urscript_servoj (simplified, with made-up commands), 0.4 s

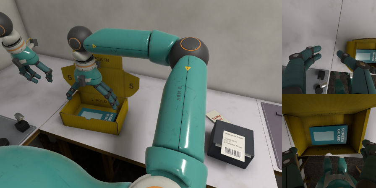R joints 139 39 -82 97 -70 87 -3, 447 46 104, 0 1 -100, 0 -100 -1, 126, tips 0 -90 136, 12 88 138, -12 88 138. L joints 142 96 -92 120 -77 79 -37, 498 270 137, 28 -8 -96, -2 -100 8, 40, tips 0 29 145, 12 -28 147, -12 -28 146. Torso joints 321. Base. Camera -5 -217 537, 77 15 -62, 20 -98 2
right: servoj([2.4278, 0.6827, -1.4327, 1.6853, -1.2227, 1.5215, -0.0517])
right: rq_move(0)
right: set_thumb([0.000, -0.090, 0.136])
right: set_index([0.012, 0.088, 0.138])
right: set_middle([-0.012, 0.088, 0.138])
left: servoj([2.4819, 1.6797, -1.6121, 2.0860, -1.3515, 1.3798, -0.6536])
left: rq_move(174)
left: set_thumb([0.000, 0.029, 0.145])
left: set_index([0.012, -0.028, 0.147])
left: set_middle([-0.012, -0.028, 0.146])
set_torso([0.321])
set_base([0.000, 0.000, 0.0000])

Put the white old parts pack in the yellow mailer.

right: servoj([2.4084, 0.8085, -1.4113, 1.7969, -1.2190, 1.5380, -0.1106])
right: set_thumb([0.000, -0.074, 0.146])
right: set_index([0.012, 0.072, 0.147])
right: set_middle([-0.012, 0.075, 0.146])
left: servoj([2.4825, 1.6786, -1.6118, 2.0866, -1.3516, 1.3805, -0.6519])
left: set_thumb([0.000, 0.029, 0.146])
left: set_index([0.012, -0.029, 0.147])
set_base([0.000, 0.000, 0.0001])
